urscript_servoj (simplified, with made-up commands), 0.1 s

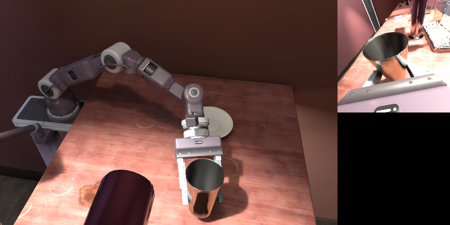R joints 14 53 -10 59 -58 50 -88, 660 -395 92, 18 -83 -53, -98 -22 1, 71. Camera 640 -760 722, -11 71 -70, 99 14 -1
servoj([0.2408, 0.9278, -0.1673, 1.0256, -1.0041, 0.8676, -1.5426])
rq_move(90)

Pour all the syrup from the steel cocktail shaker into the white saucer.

servoj([0.1744, 0.8852, -0.2159, 1.1338, -1.0486, 0.8704, -1.5092])
rq_move(113)
